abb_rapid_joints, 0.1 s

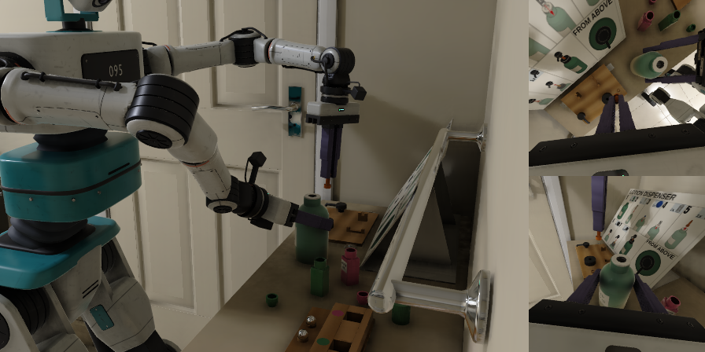R joints 89 4 -129 97 -15 -38 -58, 501 171 93, 55 72 -42, 79 -61 0, 73. L joints 101 48 -104 83 -78 86 -4, 515 295 166, -5 -6 -100, -61 -79 8, 9. Torso joints 334. Base. Camera 674 -901 503, -25 93 -28, 97 25 -1
T_ROB_R: MoveAbsJ [89.2,4.2,-129.1,96.8,-14.8,-38.4,-58.5], vmax, fine, tool0;
T_ROB_R: g_MoveTo 73.4;
T_ROB_L: MoveAbsJ [100.8,48.5,-103.6,83.1,-77.7,85.7,-4.3], vmax, fine, tool0;
T_ROB_L: g_MoveTo 8.8;
Set_torso [334.1];
Set_base [0.0,0.0,0.0];

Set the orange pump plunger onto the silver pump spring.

T_ROB_R: MoveAbsJ [89.2,4.1,-129.2,96.7,-14.6,-38.2,-58.5], vmax, fine, tool0;
T_ROB_R: g_MoveTo 63.2;
T_ROB_L: MoveAbsJ [102.2,44.2,-101.8,83.9,-74.9,87.8,1.0], vmax, fine, tool0;
T_ROB_L: g_MoveTo 0.0;
